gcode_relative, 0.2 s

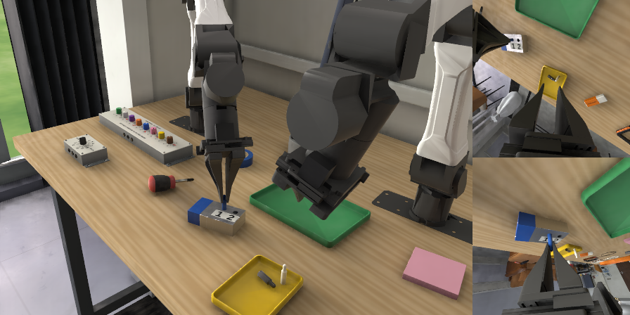R 328 31 52, 34 43 -84, -77 64 1, 7. L 351 214 133, 7 -35 -93, -8 93 -35, 26. Camera 783 451 445, -67 -58 -46, -66 75 2

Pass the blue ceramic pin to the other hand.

T1 G91 G1 X-1.8 Y-2.2 Z-7.9 A1.1 B-1.4 C-0.1 S0.0
